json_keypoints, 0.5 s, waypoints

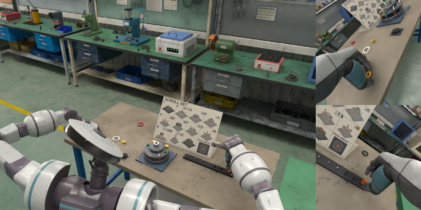R 665 -520 80, 0 0 -100, 97 -23 0, 28, tips 21 34 153, 33 82 154, 9 82 154. L 703 370 22, 0 0 -100, -67 75 0, 31, tips 22 -32 153, 34 -83 154, 9 -83 154. Base. Camera -525 -457 1104, 83 25 -50, 29 -96 0
{"right": {"points": [664.8, -520.8, 199.8, 641.5, -514.6, 79.8, 688.1, -525.8, 79.8], "thumb": [20.9, 33.8, 152.7], "index": [33.4, 81.8, 154.3], "middle": [8.5, 82.4, 154.0]}, "left": {"points": [702.8, 369.9, 141.8, 686.3, 389.2, 21.8, 720.1, 351.3, 21.8], "thumb": [21.9, -32.3, 153.1], "index": [33.6, -83.5, 154.3], "middle": [8.8, -83.4, 153.9]}, "base": [0.0, 0.0, 0.000]}

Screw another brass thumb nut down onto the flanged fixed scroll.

{"right": {"points": [664.7, -520.9, 199.4, 641.4, -515.0, 79.4, 688.2, -526.3, 79.5], "thumb": [20.8, 33.7, 152.8], "index": [33.9, 82.3, 154.2], "middle": [8.6, 82.3, 154.0]}, "left": {"points": [702.9, 370.1, 141.7, 689.1, 386.3, 21.7, 717.4, 354.6, 21.7], "thumb": [20.9, -36.2, 153.1], "index": [33.6, -79.5, 154.3], "middle": [8.8, -79.4, 153.9]}, "base": [-0.1, 0.0, 0.000]}
